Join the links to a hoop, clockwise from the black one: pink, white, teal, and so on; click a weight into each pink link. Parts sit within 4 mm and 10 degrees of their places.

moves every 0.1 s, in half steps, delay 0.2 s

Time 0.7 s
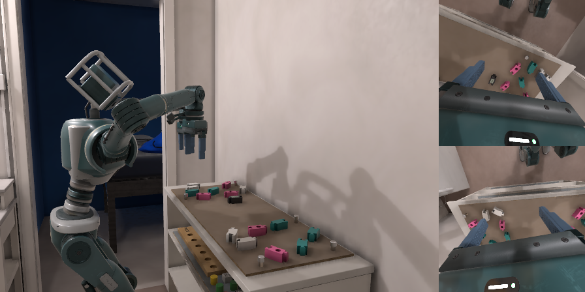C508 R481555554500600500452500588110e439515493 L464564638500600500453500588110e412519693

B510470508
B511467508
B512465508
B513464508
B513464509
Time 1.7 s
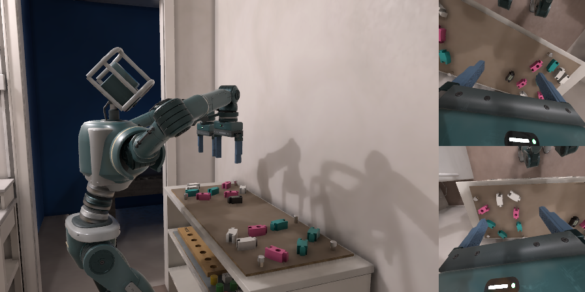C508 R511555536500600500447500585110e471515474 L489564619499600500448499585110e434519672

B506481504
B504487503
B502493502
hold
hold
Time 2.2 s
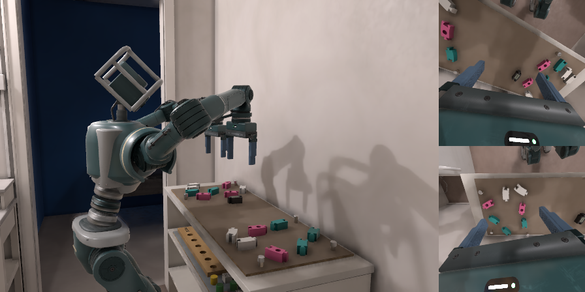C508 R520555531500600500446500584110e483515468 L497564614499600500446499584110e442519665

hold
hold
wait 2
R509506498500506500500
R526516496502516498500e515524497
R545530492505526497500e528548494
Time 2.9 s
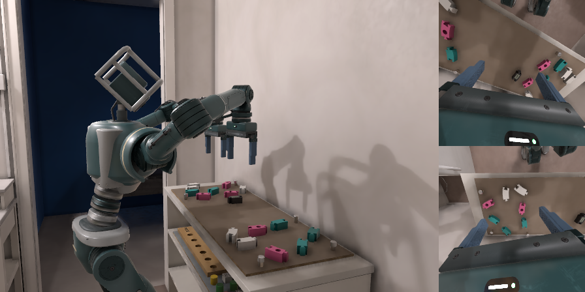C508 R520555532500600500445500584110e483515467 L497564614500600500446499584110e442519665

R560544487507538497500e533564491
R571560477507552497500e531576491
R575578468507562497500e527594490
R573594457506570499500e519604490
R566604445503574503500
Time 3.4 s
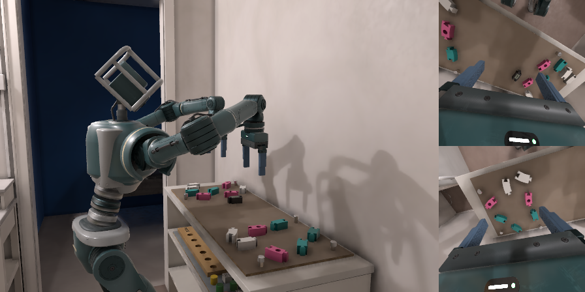C508 R532565528502600504472497596110e490527466 L497564614500600500446500584110e442519665

R552610436501576504500e496602491
R536610434497572505500e487600493
R521600435495564505500e479584493
R510580447495550505500e481562496
R503556462495534503500e484538496
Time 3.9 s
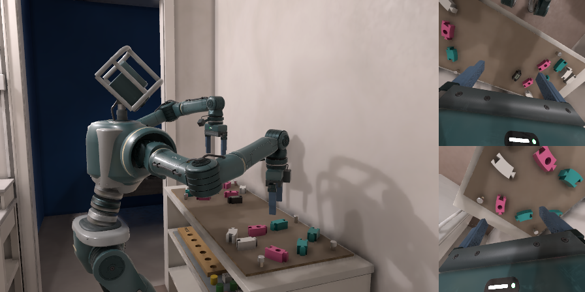C508 R547592513502600504538496592110e491554463 L497564614500600500446500584110e442519665

R501528480496516501500
R499508494498504500500
hold
R500498502500500500500
hold
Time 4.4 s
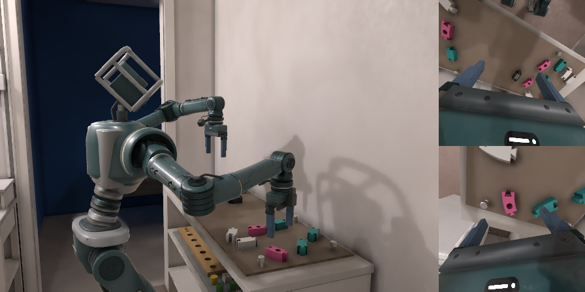C508 R548605504500600500561500579110e488564463 L497564614500600500446499584110e442519665

R500504500500500500460 L503504503500500500460
R500514500500500500460 L508514510500502500460
R500526500500500500460 L515532522500506500460
R502534498500500500460 L528552537500510500460
R502536498500500500460 L538570550500514500460
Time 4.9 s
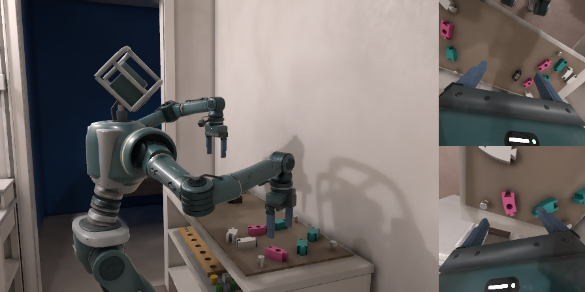C508 R548606505500600500562500579098e488564463 L498565615500600500447499585097e442520665

R500532500500500500464 L546584560500518500465
R500522500 L550592567500518500500e508548510
R500510500 L550596567500518498500
L550594567500520498500
L552596567500520500500
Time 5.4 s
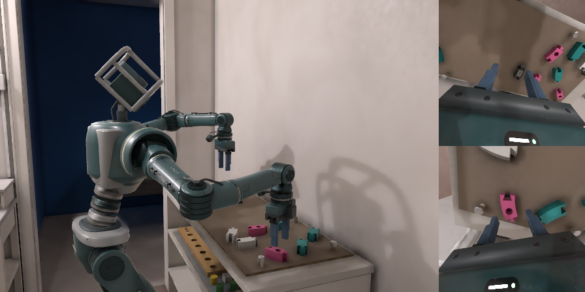C508 R548615504500600500562500579053e487566463 L508584628499600500458500591052e444531668

L549590565500518500500
L542580557500516498500
R500500500 L535564545500514498500
L524542530500508498500
L515522516500504498500
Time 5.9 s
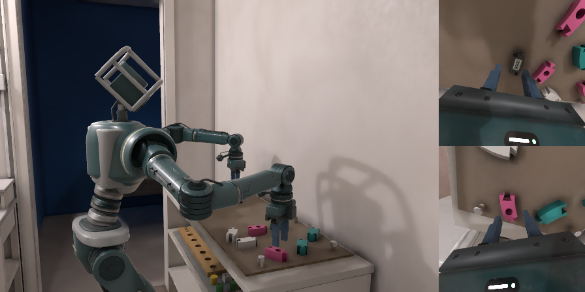C508 R548615504500600500562500579044e487566463 L521609645499600499474500597044e448547665

L506508508
hold
hold
L501510496
L501520496
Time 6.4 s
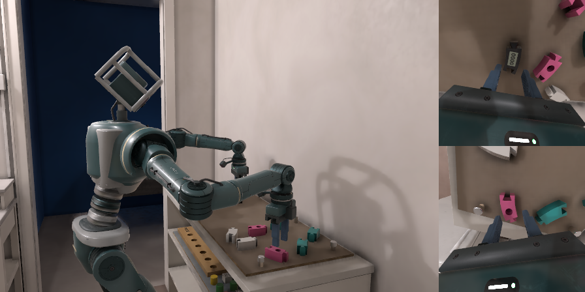C508 R548615504500600500562500579044e487566463 L524615650500600499479500598044e450551662

L501536496e504512493
L500544500
L500540500
L500530500
L500514500
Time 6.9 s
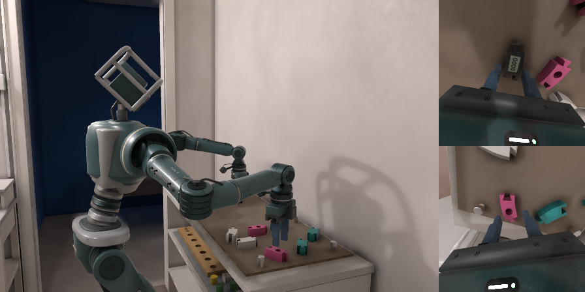C508 R548615504500600500561500579044e487566463 L524623649500600499478500598044e451554661

hold
hold
hold
L500500500500502500478
hold
hold
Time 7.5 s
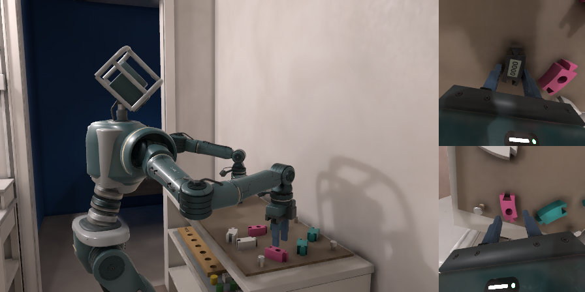C508 R548615504500600500561500579044e487566463 L524626649500600499479500598044e451556660

hold
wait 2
L500490500
L500474500
L500454500500498500500
L498438498
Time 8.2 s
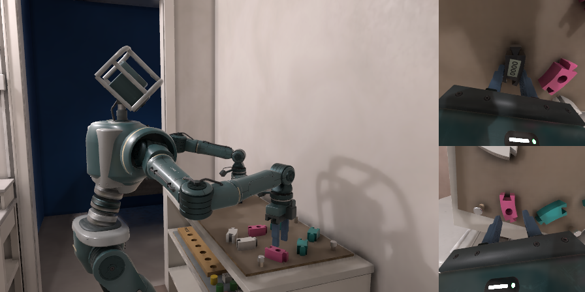C508 R548615504500600500562500579044e487566463 L524625649500600500479500598032e451556661

L488440491500492502500
L471454481500478502500e481466530
Re500502500 L446476465500460500500e469470546
L421490449500442500500e458478556
L404500435500430502500e458480550
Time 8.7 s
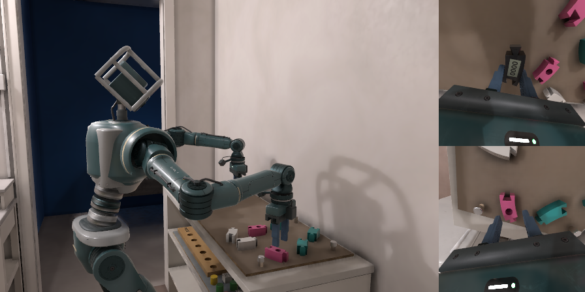C508 R548615504500600500561500579044e487566463 L521612647499600500471500596032e448548665

L395500429500422502500
L391506428500420502500
L399514432500424502500
L413520441500434502500
L440516458500454502500
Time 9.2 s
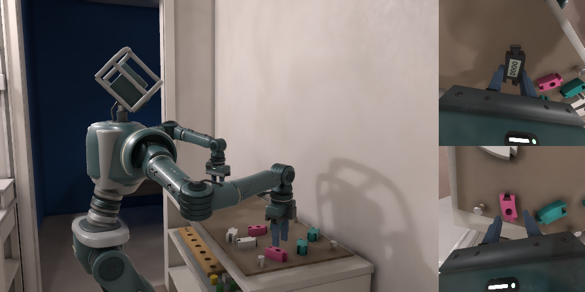C508 R548615504500600500562500579044e487567463 L496611631500600500420500561032e438543677

L465508475500472500500
L484502490
hold
hold
R498506498
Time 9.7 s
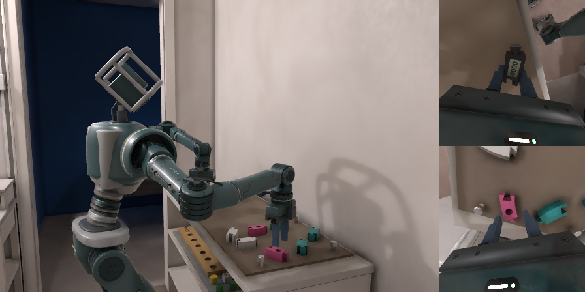C508 R548615504500600500562500579044e487567463 L482614621500600501404499527032e436543679

R497510495 L500502498
R495512495 L503514497498498500500
R495514495498500502500 L505528497
R498522498 L502536500e505512497
R500528498 L500538500
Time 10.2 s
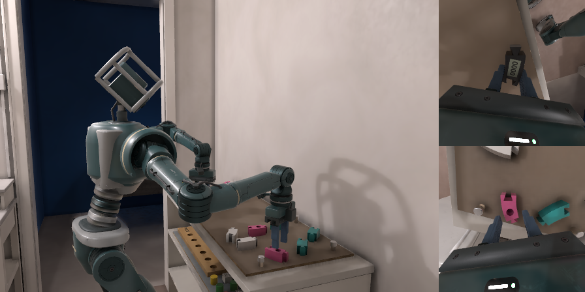C508 R548616504500600500562500579044e486568462 L482615621500600500404500527032e436544679

R500532498 L500532500
R500532500 L500528500
R500526502 L500518500
R500516502 L500512500
R500508500
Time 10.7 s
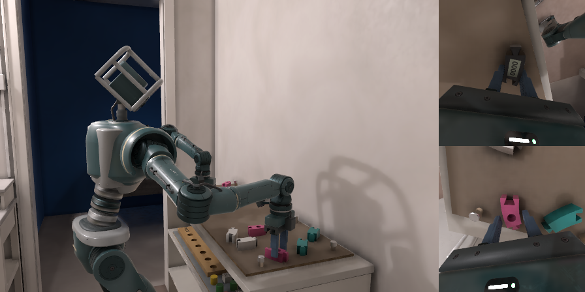C508 R547624503499600499561502579044e485569463 L482624621500600500404500527032e437548678

hold
hold
hold
R500500500500500500478 L500500500500500500512
hold
hold
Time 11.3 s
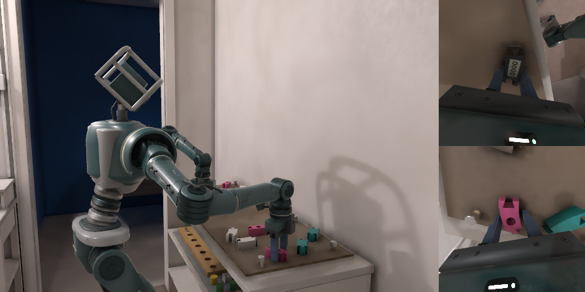C508 R548626503499600499561501579044e485569463 L482625621500600500404500527032e437549678

hold
hold
hold
R500490500 L500492500
R500474500 L500478500
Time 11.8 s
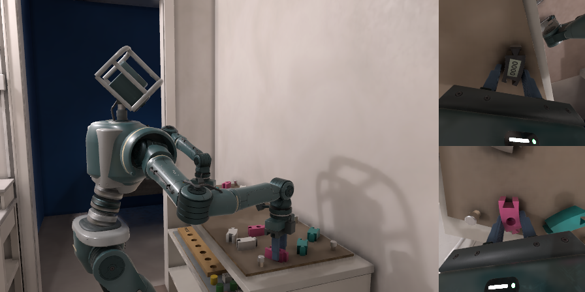C508 R548626503499600499561501579032e485569463 L482625621500600500404500527044e437549678

R498454500 L500462500
R498438500 L500450502
R494438507500504500500 L498450508500504500500
R485452519500508500500 L497464522500508500500
R473472539500514500500 L493480539500514500500
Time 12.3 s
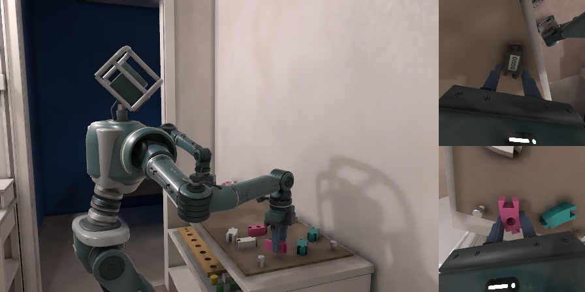C508 R547617503499600499562501579032e486567462 L482618621500600500404500527044e437545679

R462490559500522500500 L490492561500520500500
R456498568500526500500 L488498569500522500500e456492533
R458500566500524500500e514482503 L490500563500520500500
R461500563502522500500 L489500555500520500500
R462500559502522500500e523464509 L490500553500518500500
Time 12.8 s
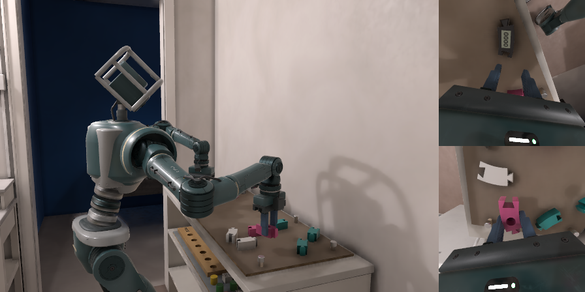C508 R540610515500600499573501568032e487564463 L480613633500600500408500540044e428542686

R460500557500524502500e524484514 L492500552502518500500
R463500553502522502500e520528521 L493500550502516500500
R465502554502522500500e518562529 L493500548500516500500
R465502556500520500500e522568538 L491500547500516500500
R461500565500524500500e528562547 L490500553500518500500
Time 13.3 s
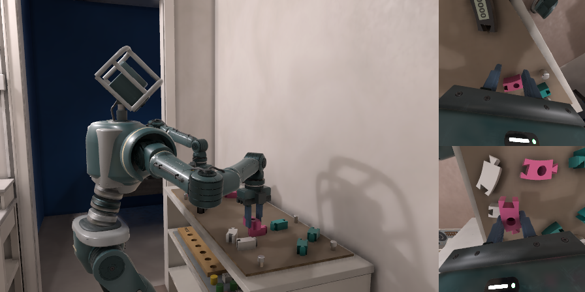C508 R529610531499600499586501552032e493561466 L478613647500600500417500555044e419542691

R445498588500534500500e543552565 L487500573500524500500
R427500611500542500500e558546589 L484500595500532500500
R423498620500544500500e564532605 L483500603500534500500
R423500622500546500500e563518617 L483502603502534500500
R421500621502548500500e557506626 L483504601502536500500
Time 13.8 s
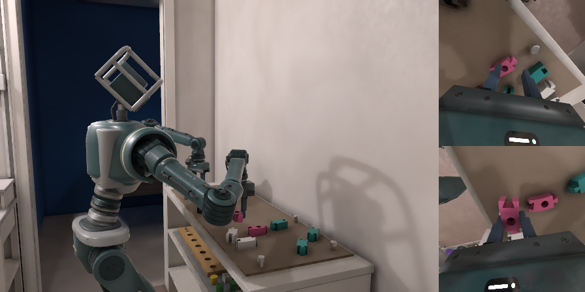C508 R515611552499600499596501526032e503577482 L475613665500600500430500571044e407543696

R421500621502548500500e551490635 L482508596500534500500
R421500621502548500500e544474641 L485510585500530500500
R423500620502546500500e531462643 L489508567502524500500
R427502615502546502500e520446636 L492506543502516500500
R433506604502542502500e507444623 L496502526500508500500
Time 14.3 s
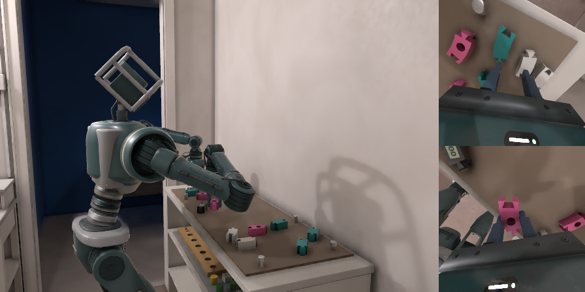C508 R494610585500600500599500484032e518577517 L471614691500600499454500589044e397544699

R443510587502534500500e493470601
R458510568502526500500e486486577
R471506545502518502500e489488549
R484502527502512502500e493486529
L500500500
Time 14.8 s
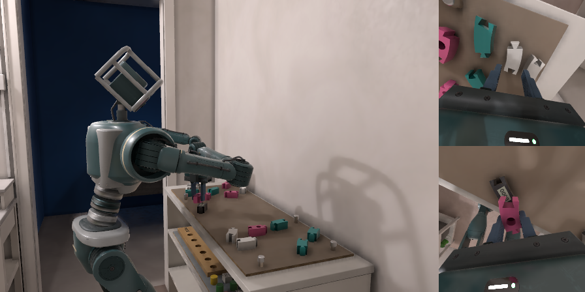C508 R478612610500600500588500453032e518567548 L470615698499600500462500592044e396545699

hold
R500500500
hold
R503502505
R512504517
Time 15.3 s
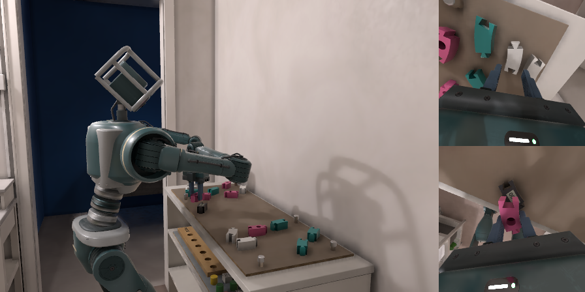C508 R476612613499600500586501448032e518565551 L470615698499600500462500592044e396545699

R523510536
R537518562500498500500
R544522576 L500502500
R539516562 L500508500
R526512541 L498514500
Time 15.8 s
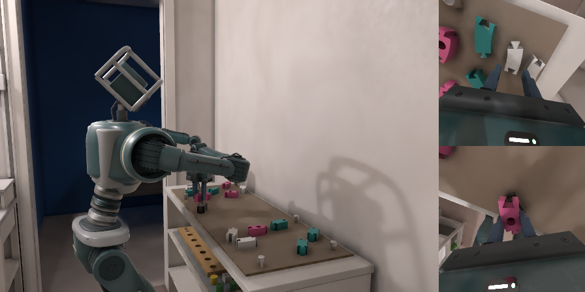C508 R480615621499600500586501449032e516565555 L470615698499600500461500592044e396545699

R512510519 L498518500
R503514505 L500522500
R500518500 L500526500
R500522498 L500526500
R500526498 L500526500
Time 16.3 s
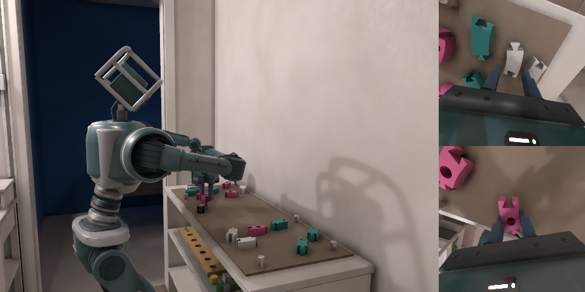C508 R486619631500600500586500449032e514566560 L469619698499600500461500592044e396547699

R500528498 L500522500
R498524500 L500516500
R500516500 L500510500
L500506500
hold
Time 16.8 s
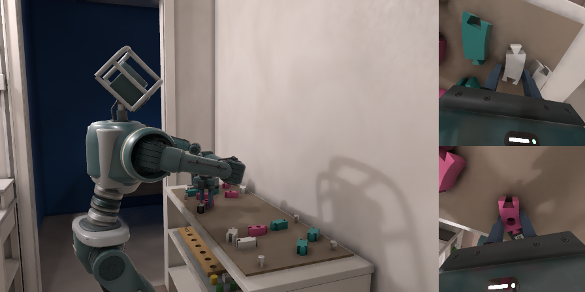C508 R486626630500600500586500449032e513569560 L469625698499600500461500592044e397549699

hold
R500504500500500500512 L500500500500502500478
hold
hold
hold
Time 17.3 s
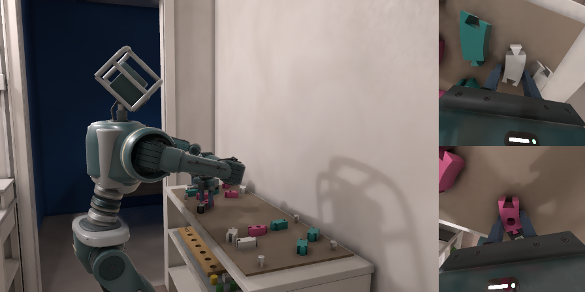C508 R486626630500600500586500449037e513569560 L469626698499600500462500592038e397549699

R500498500
R500488500 L500488500
R500472500 L500470500
R500456498 L500450500
R501444496 L500438498e492470500
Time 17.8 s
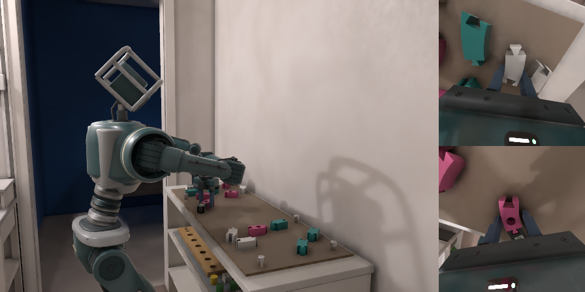C508 R486625630500600500586500449044e513569560 L469624698499600500462500593032e397549699

R513448489498502500500 L505442489500498500500
R530462476498506500500 L513458478
R555480455500512500500 L524478458500498500500
R578492436500516500500 L534492442500496500500
R598498422500520500500 L541500427500496500500
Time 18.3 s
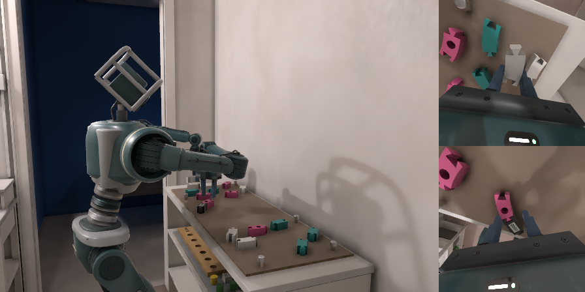C508 R491613627500600500584500446044e515563558 L471611695500600500461500592032e396544699

R608500412500522500500 L547502420500494500500e557494484
R611500409500524500500 L547500419500494500500e560492481
R613500409500524500500 L547498419500494500500e565496476
R613500409500524500500 L547500419500494500500e566498472
R613500409498524500500 L547500419
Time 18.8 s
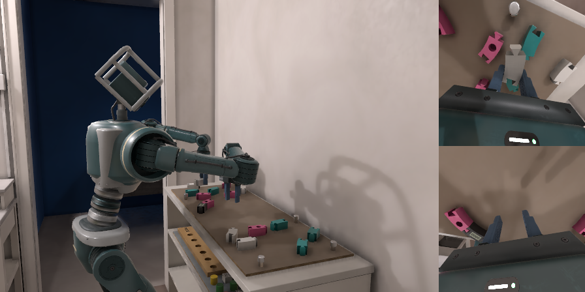C508 R518613604500600500572500431044e522561532 L483610675500600500457499590032e409542695

R611500410498522500500 L547502419500496500500
R613502411500522500500 L547506419500494500500
R603508417500522500500 L542508425500494500500
R590516428500520500500 L538510435e550504462
R567516448500514498500 L528508451498496498500e538500470
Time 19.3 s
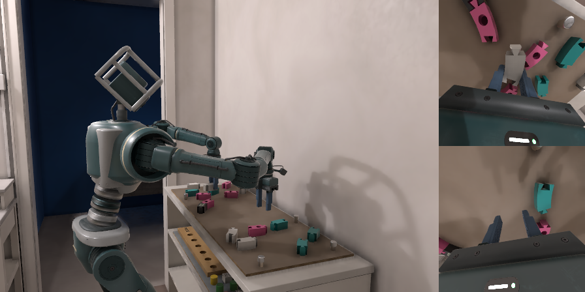C508 R549613580499600500556500417044e521559512 L495611653499600501452499588032e427543686

R543510467500508498500 L517504469
R520504484498504500500 L509500486
R507500495498502500500
hold
hold
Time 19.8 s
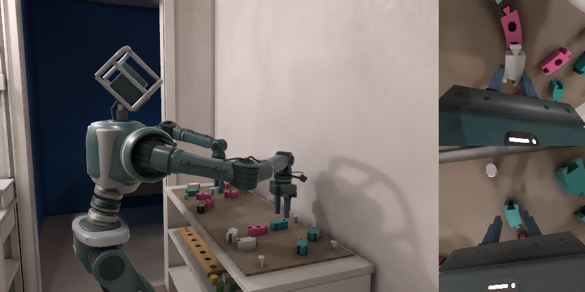C508 R562616569499600499547500412044e520559507 L501613643500600500450500587032e436543680

R500506500 L500516500
R500512498500500498500 L502532500500498502500
R498518500 L502530502
R498522500 L500518502
R498526500 L498516500
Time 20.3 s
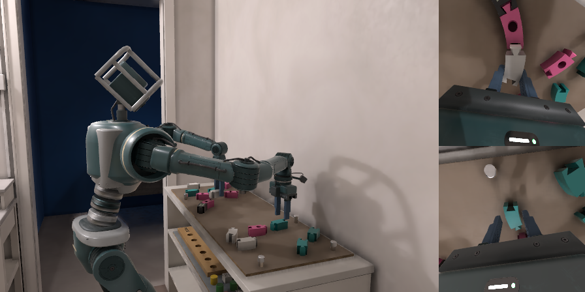C508 R562618569501600499547499412044e520560507 L501617643499600500450500586032e436546679

R500528500 L500522498
R502526500 L500526498
R502524500 L500528500
R500516500 L500524500
R500510500 L500518500
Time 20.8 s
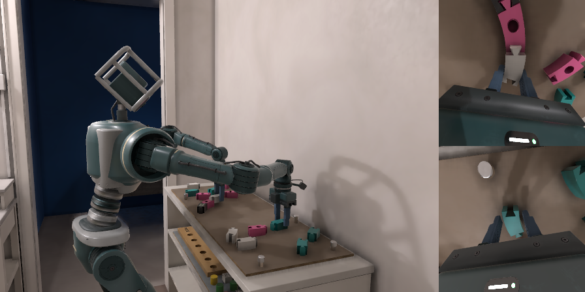C508 R562624569500600499547499412044e520562507 L501623643499600500450500586032e437549679

R500506500 L500508500
hold
hold
hold
R500498500500500500478 L500502500500500500512
hold
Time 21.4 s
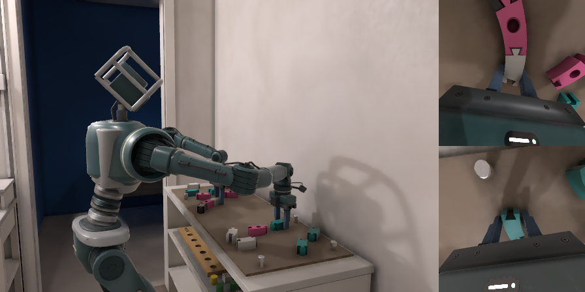C508 R562627569501600499547499412044e520563508 L501626643499600500450500586032e437551679

hold
hold
hold
R500500500 L500500500
R500490500 L500492500
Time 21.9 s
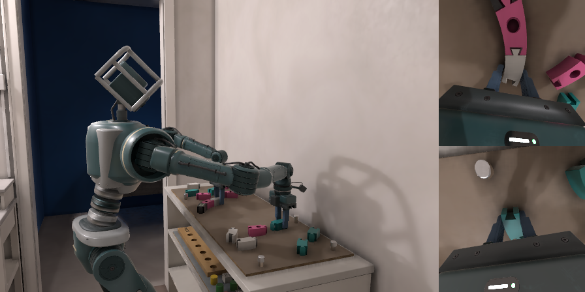C508 R562626569501600499547499412032e520563508 L501626643499600500450500586040e437551679

R500474500 L500476500
R500452500 L500460500
R498434500e502488498 L500446500e497466503
R492436508e504474501 L495448505500502500500
R481454522500502502500 L489460514500506500500
